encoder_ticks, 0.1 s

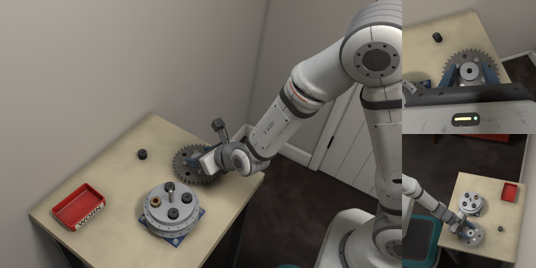R joints -2 23 139 -151 33 -11, 560 -39 52, 72 -24 -65, -31 -95 0, 56. Torso joints 415. Camera 265 510 792, 32 -61 -72, -86 -50 4
2022,2309,3634,329,2425,1924,56,415

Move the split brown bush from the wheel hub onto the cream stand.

2022,2255,3625,417,2326,1779,56,415
